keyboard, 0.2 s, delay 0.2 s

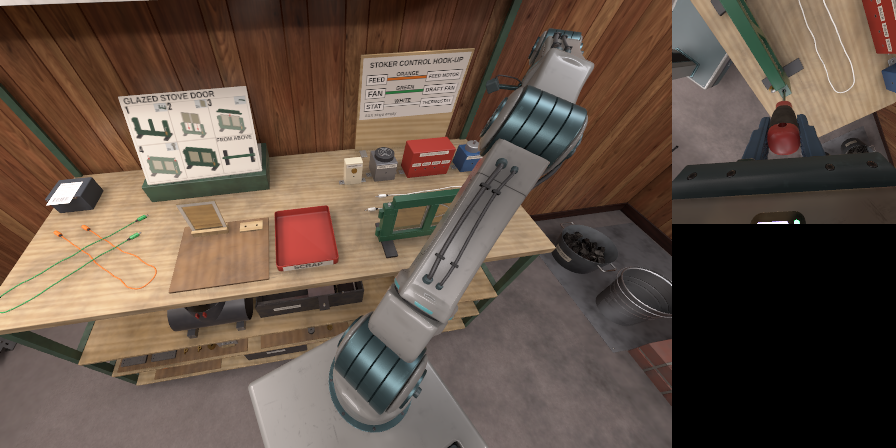R 444 425 626, 0 100 -1, 27 1 96, 31. Base. Head -28 50. Camera 777, 0 77 64, 100 0 0

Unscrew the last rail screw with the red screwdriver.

> d1 q24 x10
